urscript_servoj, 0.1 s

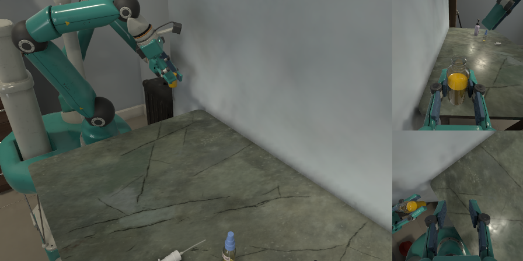R joints 26 -37 110 -9 70 2, 250 -398 236, 49 -11 -87, -50 -84 -18, 43. L joints -47 31 115 111 38 38, 328 -282 162, 0 -98 -21, -100 0 1, 31. Torso joints 297. Camera -212 -1211 595, 48 70 -52, 82 -57 0
servoj([0.4585, -0.6542, 1.9123, -0.1504, 1.2161, 0.0351]) # right
rq_move(141) # right
servoj([-0.8176, 0.5466, 2.0085, 1.9341, 0.6691, 0.6619]) # left
rq_move(174) # left
set_torso([0.297])

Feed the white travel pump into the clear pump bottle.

servoj([0.6648, -0.6042, 1.8645, -0.1340, 1.2286, 0.1465]) # right
servoj([-0.8177, 0.5469, 2.0079, 1.9330, 0.6689, 0.6632]) # left
rq_move(198) # left
